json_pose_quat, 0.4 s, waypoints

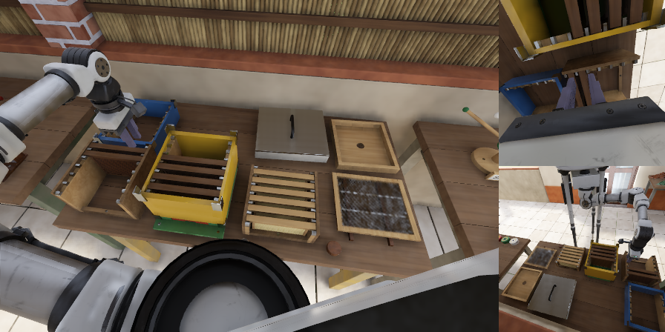R 747 193 232, 0 0 -100, -93 38 0, 25. Base. Head -15 54. Camera 240 -19 709, 56 -15 -81, -26 -97 0
{"arm": {"position": [0.747, 0.193, 0.232], "rotation": [0.001, 0.559, -0.829, 0.002], "gripper": 0.025}, "base": [0.000, 0.000, 0.000], "head": [-0.259, 0.951]}

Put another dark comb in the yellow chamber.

{"arm": {"position": [0.800, 0.302, 0.175], "rotation": [-0.002, 0.559, -0.829, 0.001]}}
